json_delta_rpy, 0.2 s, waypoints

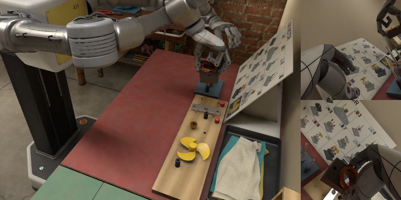R 668 25 182, 3 -10 -99, 96 28 0, 51, tips 13 17 134, 26 84 135, 7 84 135, -11 47 60. L 690 325 119, 44 -58 -69, -55 43 -72, 39, tips 14 -23 134, 25 -79 136, 7 -79 135, -11 -80 132. Base. Camera 785 -778 677, -30 72 -63, 92 39 1

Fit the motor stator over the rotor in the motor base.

{"right": {"position": {"x": -3.0, "y": 38.6, "z": 2.0}, "rotation": {"roll": -0.1, "pitch": 0.0, "yaw": -5.5}, "grip": 0.35, "thumb": {"thumb_x": 5.0, "thumb_y": 48.8, "thumb_z": -17.3}, "index": {"index_x": -2.7, "index_y": -25.6, "index_z": -6.0}, "middle": {"middle_x": -1.3, "middle_y": -25.8, "middle_z": -8.4}, "ring": {"ring_x": 0.0, "ring_y": 0.1, "ring_z": 0.0}}, "left": {"position": {"x": -0.3, "y": 0.1, "z": 0.3}, "thumb": {"thumb_x": 0.4, "thumb_y": -0.2, "thumb_z": 0.0}, "middle": {"middle_x": 0.0, "middle_y": -0.3, "middle_z": 0.0}}, "base": {"forward": 0.0, "left": 0.1, "turn_left": 0.0}}
